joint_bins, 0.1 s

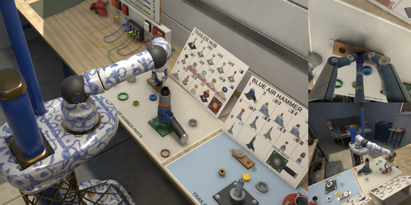R joints 16 78 62 81 108 -65 -21, 578 174 49, 0 0 -100, -19 -98 -1, 14, tips 0 -15 146, 14 8 146, -13 7 146. Torso joints 590. Base. Camera -284 -983 1231, 43 59 -68, 81 -58 0

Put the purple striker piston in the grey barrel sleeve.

129 126 129 129 129 127 128 1 128 128 128 128 128 128 128 128 128 128 128 128 128
